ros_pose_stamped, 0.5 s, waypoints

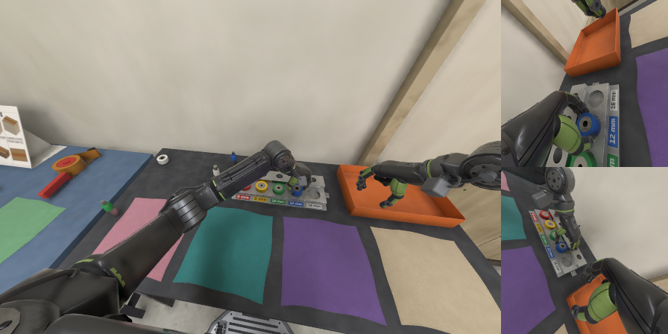R 441 -287 1018, 0 0 -100, 84 55 0, 52, tips 15 13 125, 24 80 126, 6 81 126, -10 40 66, -21 39 59. L 535 -104 896, -1 -1 -100, -57 82 0, 39, tips 15 -21 124, 23 -75 125, 6 -75 125, -10 -43 56, -22 -42 51. Base. Head 9 43. Camera 105 9 1398, 72 11 -69, 15 -99 0
right_pose: {position: {x: 0.4408, y: -0.2867, z: 1.0178}, orientation: {x: 0.476, y: 0.879, z: 0.000, w: 0.003}}
right_gripper: {position: 0.0519}
right_thumb: {thumb_x: 0.0154, thumb_y: 0.0134, thumb_z: 0.1247}
right_index: {index_x: 0.0237, index_y: 0.0801, index_z: 0.1257}
right_middle: {middle_x: 0.0058, middle_y: 0.0807, middle_z: 0.1258}
right_ring: {ring_x: -0.0097, ring_y: 0.0404, ring_z: 0.0660}
right_little: {little_x: -0.0211, little_y: 0.0389, little_z: 0.0594}
left_pose: {position: {x: 0.5347, y: -0.1042, z: 0.8957}, orientation: {x: 0.300, y: -0.954, z: 0.003, w: 0.004}}
left_gripper: {position: 0.0394}
left_thumb: {thumb_x: 0.0148, thumb_y: -0.0206, thumb_z: 0.1241}
left_index: {index_x: 0.0234, index_y: -0.0747, index_z: 0.1252}
left_middle: {middle_x: 0.0059, middle_y: -0.0754, middle_z: 0.1251}
left_ring: {ring_x: -0.0101, ring_y: -0.0432, ring_z: 0.0558}
left_little: {little_x: -0.0218, little_y: -0.0418, little_z: 0.0512}
base: {forward: 0.0000, left: 0.0000, turn_left: 0.000}
head: {pan: 0.150, tilt: 0.758}

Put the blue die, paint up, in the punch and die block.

right_pose: {position: {x: 0.4407, y: -0.2862, z: 1.0179}, orientation: {x: 0.476, y: 0.879, z: -0.001, w: 0.003}}
right_thumb: {thumb_x: 0.0153, thumb_y: 0.0127, thumb_z: 0.1247}
right_index: {index_x: 0.0236, index_y: 0.0806, index_z: 0.1256}
right_middle: {middle_x: 0.0058, middle_y: 0.0805, middle_z: 0.1258}
right_ring: {ring_x: -0.0097, ring_y: 0.0406, ring_z: 0.0655}
right_little: {little_x: -0.0216, little_y: 0.0389, little_z: 0.0593}
left_pose: {position: {x: 0.5344, y: -0.1045, z: 0.8906}, orientation: {x: 0.300, y: -0.954, z: 0.004, w: 0.003}}
left_gripper: {position: 0.0249}
left_thumb: {thumb_x: 0.0159, thumb_y: -0.0397, thumb_z: 0.1201}
left_index: {index_x: 0.0234, index_y: -0.0656, index_z: 0.1242}
left_middle: {middle_x: 0.0059, middle_y: -0.0655, middle_z: 0.1231}
left_ring: {ring_x: -0.0104, ring_y: -0.0427, ring_z: 0.0559}
left_little: {little_x: -0.0210, little_y: -0.0406, little_z: 0.0526}
base: {forward: 0.0001, left: 0.0006, turn_left: 0.000}
head: {pan: 0.159, tilt: 0.757}
